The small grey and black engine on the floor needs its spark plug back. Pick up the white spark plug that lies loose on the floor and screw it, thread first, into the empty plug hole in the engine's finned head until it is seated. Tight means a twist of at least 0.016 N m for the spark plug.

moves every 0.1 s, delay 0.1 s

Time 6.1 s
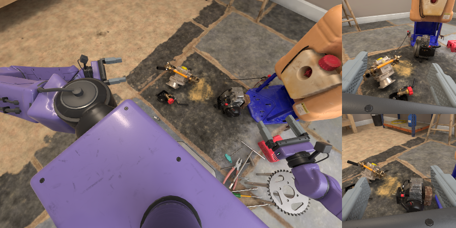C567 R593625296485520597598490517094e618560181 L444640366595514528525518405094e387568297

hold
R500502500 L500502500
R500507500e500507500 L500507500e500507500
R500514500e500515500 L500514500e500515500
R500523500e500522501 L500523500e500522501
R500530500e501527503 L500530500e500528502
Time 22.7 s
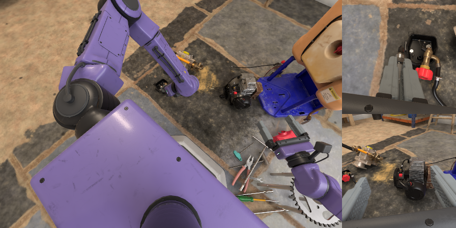C568 R595626294486520597598490516094e618561179 L496666357454579541581518556009e465563354

L557463501474537500500e489487499
L562467501476538499500e497492499
L565472502478539498500e506496499
L568477503480539497500e510501500
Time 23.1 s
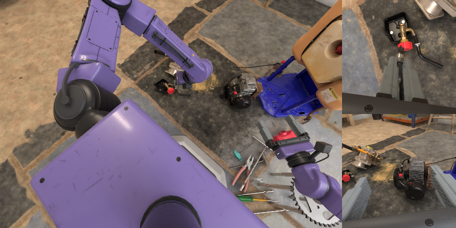C568 R595626295486520597598489516094e618561179 L515655357469589533595529512009e463559353

L570481503482539496500
L571485503484539495500
L571489503486540495500
L572492503487541494500e525516498
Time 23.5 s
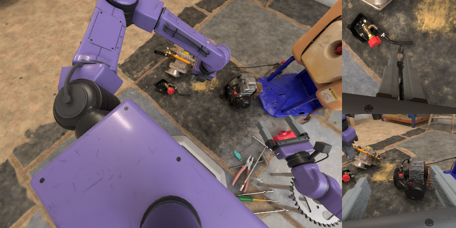C568 R595627295486520597598490516094e618561179 L537650357485596525591523465009e470561353

L573496503488543492500
L574499503490544491500
L573504503492546489500
L572507502494548488500e528530492
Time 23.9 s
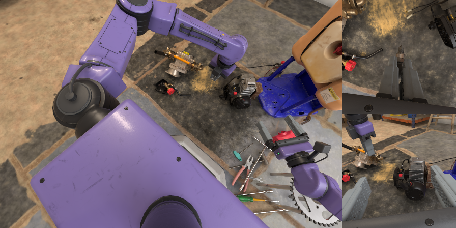C568 R595627294486520597598490516094e619561179 L564649358505599514560508420009e480568351

Re500500498 L568512501496550486500e526533491
L562515500497550485500e523534490
L551515499499545485500e518530490
L539515499501537487500
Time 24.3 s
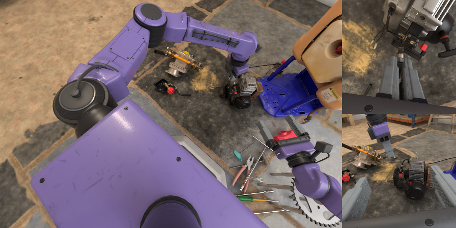C568 R599625292487521597598490516094e622560176 L585651356522597503517499401009e492576346

L524511499501524490500
L512507500
hold
hold
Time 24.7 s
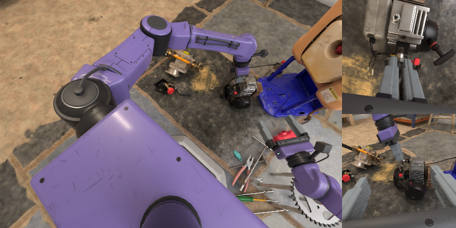C568 R595626295486520597598490516094e618561179 L587655358531595498496500400009e490581347

hold
hold
L502501500500500503500
L505501500500500506500
L508502500500501507500
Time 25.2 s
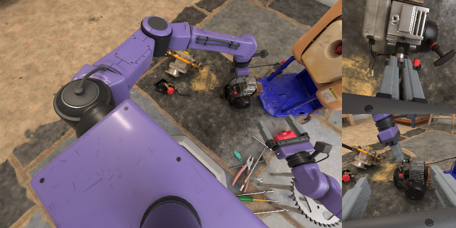C568 R595626295486520597598490516094e618561179 L588655358529596498496499400009e492582346

L508502499501501507500
L508503499
L507502500501500503500
L506502500
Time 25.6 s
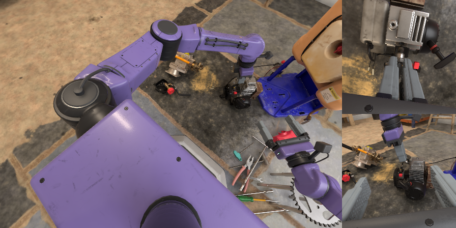C568 R595626295486520597598490516094e618561179 L591656358522597499495500400009e498582342

L505502500
L504502500
L505503500
hold
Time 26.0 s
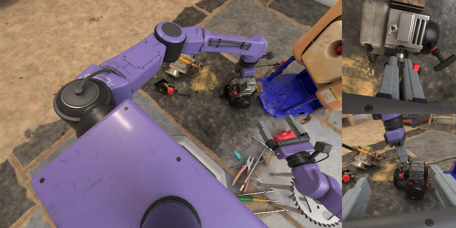C568 R595626295486520597598490516094e619561179 L592656358522598499495500400009e500582341

hold
hold
hold
L501501500507504500500
L501501499514507499500
